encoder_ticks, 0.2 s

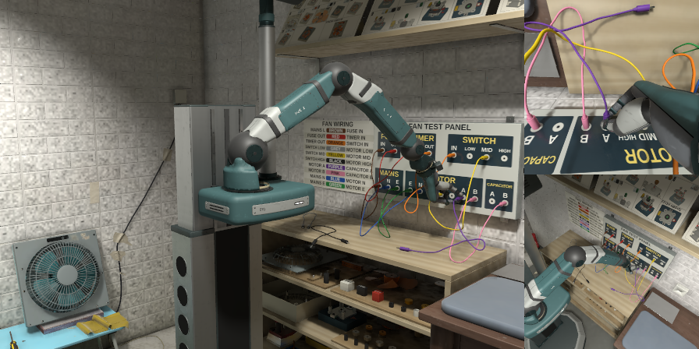R joints -71 47 86 7 -155, 319 678 164, 54 80 -27, -38 -6 -92, 0, tips 16 37 124, 16 59 126, 7 45 63. Torso joints 660. Base. Camera 1095 -803 457, -76 63 -14, 64 77 -1
1237,2586,3028,2130,285,0,16,37,124,16,59,126,7,45,63,660,0,0,2048

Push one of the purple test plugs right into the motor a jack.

1235,2593,3015,2135,286,0,17,52,119,18,43,120,7,45,63,660,0,0,2048
